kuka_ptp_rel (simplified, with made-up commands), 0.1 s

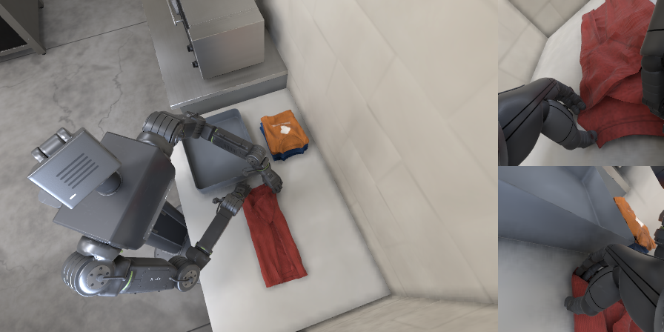R joints 29 -5 -82 76 -143 50 165, 278 225 13, 1 0 -100, -1 100 0, 35, tips 13 15 104, 18 63 105, 3 63 105, -10 64 102, -23 65 92. L joints -16 34 -2 103 47 -49 -25, 395 297 15, 1 -1 -100, -89 46 -1, 34, tips 13 -16 104, 17 -62 105, 4 -63 105, -10 -64 102, -23 -65 92. Torso joints 837. Base. Camera 492 -98 1208, -17 36 -92, 95 32 -5

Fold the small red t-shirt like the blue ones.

R: GRIP(32.8)
R: SET_thumb({thumb_x -0.1, thumb_y 2.2, thumb_z 0.0})
R: SET_index({index_x -0.2, index_y -1.8, index_z -0.1})
R: SET_middle({middle_x 0.2, middle_y -2.3, middle_z -0.2})
R: SET_ring({ring_x 0.0, ring_y -2.8, ring_z 0.0})
R: SET_little({little_x 0.0, little_y -3.3, little_z 0.0})
L: GRIP(32.6)
L: SET_thumb({thumb_x -0.1, thumb_y -2.1, thumb_z 0.0})
L: SET_index({index_x 0.6, index_y 2.1, index_z -0.3})
L: SET_middle({middle_x 1.0, middle_y 2.0, middle_z -1.0})
L: SET_ring({ring_x 0.0, ring_y 2.8, ring_z 0.0})
L: SET_little({little_x 0.0, little_y 2.8, little_z 0.0})
